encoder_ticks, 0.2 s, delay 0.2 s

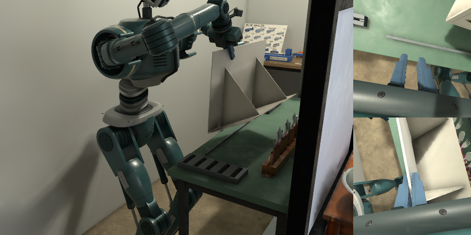R joints 106 23 -79 110 -71 68 5, 352 75 378, 1 54 -84, 100 -8 -4, 3. L joints 73 113 -90 137 75 -60 28, 279 419 150, 27 0 -96, -1 -100 -1, 18. Torso joints 410. Base. Camera 915 -1136 623, -52 78 -34, 84 55 -1
3258,2309,1146,3295,1245,2816,2109,3,2876,3330,1019,3605,2896,1365,2361,18,410,0,0,2048

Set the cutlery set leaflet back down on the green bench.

3186,2162,1137,3051,1296,2852,1952,0,2876,3331,1018,3606,2896,1366,2362,18,411,0,0,2048
